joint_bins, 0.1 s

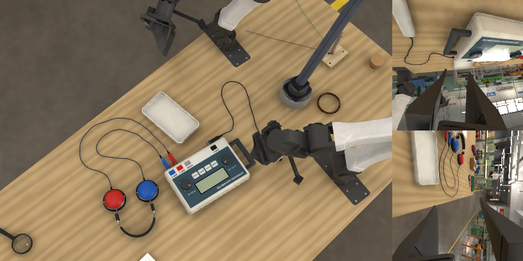R joints -47 -25 142 35 23 26, 301 -318 159, 80 49 -35, 26 23 94, 75. L joints 34 -31 138 31 66 -46, 264 113 116, 27 -68 -68, 96 11 27, 38. Camera 732 447 1590, -23 -31 -92, -81 59 0

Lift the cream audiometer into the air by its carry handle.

129 127 126 130 128 120 255 128 132 128 127 124 118 129
